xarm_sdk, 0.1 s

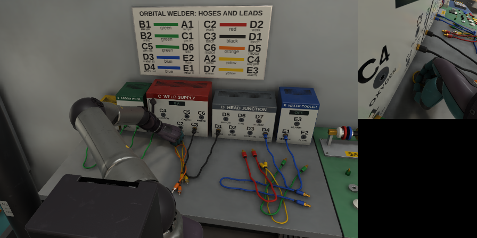R 711 94 -4, 41 0 -91, 1 -100 0, 0, tips 18 36 106, 19 51 108, 6 44 73, -10 40 65, -21 39 59. Base. Camera -317 -161 761, 83 19 -53, 19 -98 -5
arm.set_servo_cartesian([711.4, 94.5, -4.1, 180.0, -24.3, 0.6])
arm.set_gripper_position(0)
arm.move_thumb(17.7, 35.8, 105.9)
arm.move_index(19.2, 50.8, 107.7)
arm.move_middle(6.4, 43.9, 73.3)
arm.move_ring(-9.7, 40.4, 65.0)
arm.move_little(-21.3, 39.1, 58.7)
base.move(0.0, 0.0, 0.0)

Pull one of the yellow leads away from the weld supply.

arm.set_servo_cartesian([711.5, 94.6, -3.2, 180.0, -24.3, 0.6])
arm.set_gripper_position(5)
arm.move_thumb(18.3, 43.1, 102.4)
arm.move_index(20.8, 44.1, 103.2)
arm.move_middle(6.3, 43.8, 71.1)
arm.move_ring(-9.7, 40.4, 62.2)
arm.move_little(-20.7, 39.1, 56.3)
base.move(0.1, -0.1, 0.0)
